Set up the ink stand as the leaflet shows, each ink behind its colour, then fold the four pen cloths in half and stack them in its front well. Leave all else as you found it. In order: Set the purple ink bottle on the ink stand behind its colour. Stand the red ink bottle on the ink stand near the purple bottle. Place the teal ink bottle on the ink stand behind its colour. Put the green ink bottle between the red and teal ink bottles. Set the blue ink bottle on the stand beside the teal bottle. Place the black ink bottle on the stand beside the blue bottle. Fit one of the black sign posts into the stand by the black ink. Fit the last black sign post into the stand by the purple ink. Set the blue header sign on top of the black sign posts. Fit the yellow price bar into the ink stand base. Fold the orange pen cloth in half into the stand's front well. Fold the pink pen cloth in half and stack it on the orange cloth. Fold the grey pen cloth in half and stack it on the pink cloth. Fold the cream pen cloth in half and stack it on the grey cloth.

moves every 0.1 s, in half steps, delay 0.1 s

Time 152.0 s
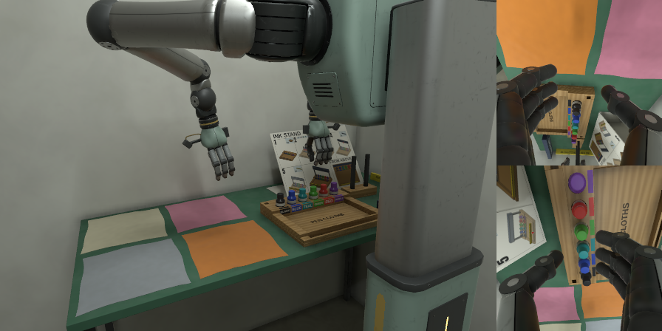C515 R562570541500600498540498408039t500471645i523528647m500528647r477528647e627470548 L474567495516598507457500590054t500537645i523465647m500465646r477465646e429467431

R574484541e573484484
R571494543500502500500
R569498545
R572502546502504499500
R570502547
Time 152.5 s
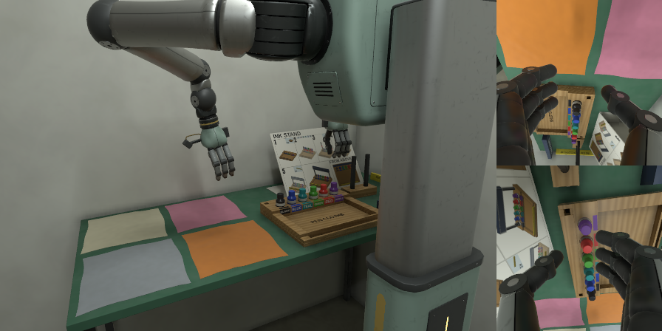C515 R582567553500600499538499408040t500471645i523528647m500528647r477528647e647468543 L474567495516598507457500590054t500537645i523465647m500465646r477465646e429467431

R569502545
R569502543500502500500
R562504537
R550506527
R538506516502500499500
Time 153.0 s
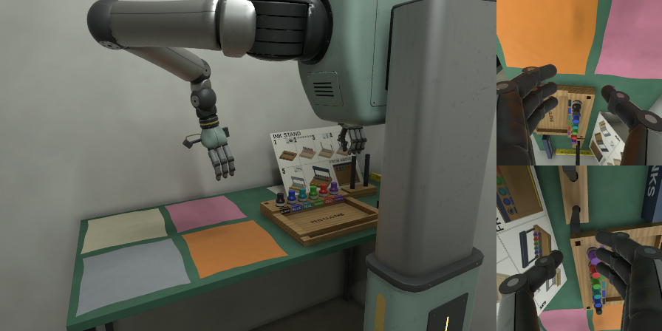C515 R600568565500600499536499407040t500471645i523528647m500528647r477528647e661469537 L474567495516598507457500590054t500537645i523465647m500465646r477465646e429467431

R527506510
R512504504
hold
R499500498
hold
hold
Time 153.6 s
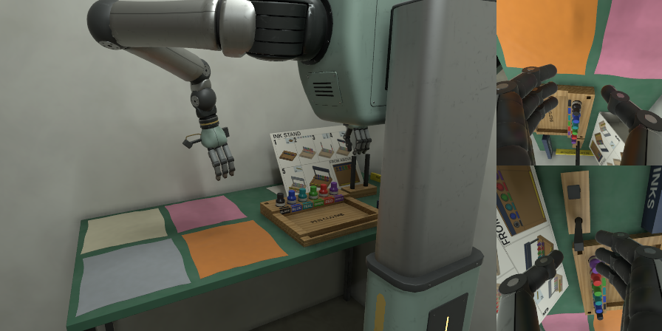C515 R605568567500600500536500407040t500471645i523528647m500528647r477528647e664470535 L474567495516598507457500590054t500537645i523465647m500465646r477465646e429467431

hold
hold
R499502498
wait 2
R499500498
hold
R499504498
R499512498501502502500e498494501
R500524500e494498502
R502532499e495512504 Le500498500
R501540497e489518506
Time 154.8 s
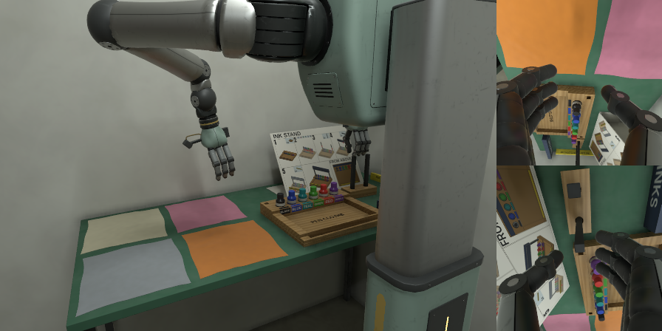C515 R604571568499600500536500407040t500471645i523528647m500528647r477528647e663470536 L474567495516598507457500590054t500537645i523465647m500465646r477465646e429468431

R499548498
R499552498
R499552498
R501548497
R501540497
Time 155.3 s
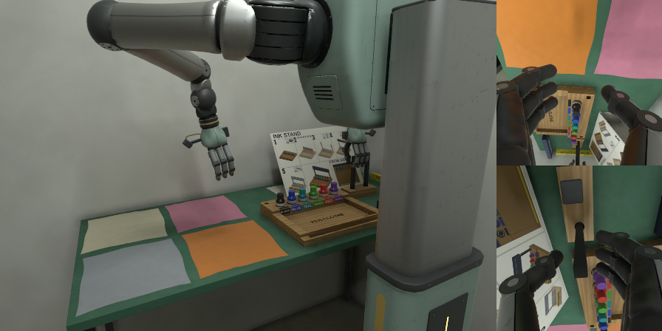C515 R604584568500600500536500407040t500471645i523528647m500528647r477528647e660475537 L474567495516598507457500590054t500537645i523465647m500465646r477465646e429468431

R502530499
R501522497
R499514498
R499506498
hold
